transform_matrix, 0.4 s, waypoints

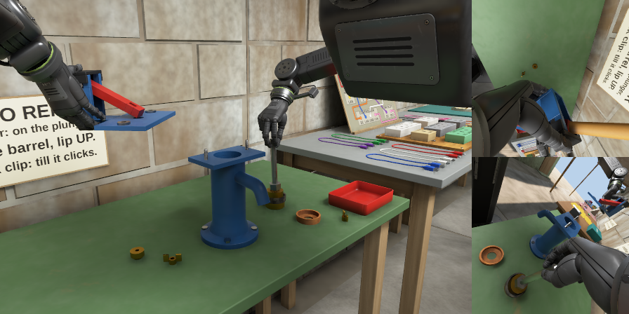R 545 -142 185, 0 0 -100, -36 93 0, 6, tips 14 32 103, 19 46 104, 5 56 105, -8 34 48, -18 34 44. L 517 334 349, 75 -66 -7, 12 3 99, 81, tips 13 10 103, 19 -95 102, 4 -94 105, -10 -96 100, -24 -82 89. Base. Camera -193 462 414, 81 -52 -27, -55 -84 -2
right matrix: -0.933 -0.361 0.000 0.545 -0.361 0.933 0.004 -0.142 -0.002 0.004 -1.000 0.185; gripper: 0.006; thumb: 0.014 0.032 0.103; index: 0.019 0.046 0.104; middle: 0.005 0.056 0.105; ring: -0.008 0.034 0.048; little: -0.018 0.034 0.044
left matrix: 0.653 0.120 0.748 0.517 0.750 0.034 -0.661 0.334 -0.104 0.992 -0.068 0.349; gripper: 0.081; thumb: 0.013 0.010 0.103; index: 0.019 -0.095 0.102; middle: 0.004 -0.094 0.105; ring: -0.010 -0.096 0.100; little: -0.024 -0.082 0.089
base: 0.000 0.000 0.000

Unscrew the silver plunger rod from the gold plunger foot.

right matrix: -0.998 0.060 0.001 0.545 0.060 0.998 -0.004 -0.142 -0.001 -0.004 -1.000 0.186; gripper: 0.012; thumb: 0.014 0.029 0.103; index: 0.019 0.051 0.103; middle: 0.005 0.058 0.104; little: -0.018 0.033 0.044
left matrix: 0.652 0.130 0.747 0.516 0.748 0.054 -0.662 0.333 -0.127 0.990 -0.062 0.352; gripper: 0.077; thumb: 0.016 -0.033 0.103; index: 0.016 -0.048 0.106; middle: 0.004 -0.062 0.105; ring: -0.010 -0.074 0.105
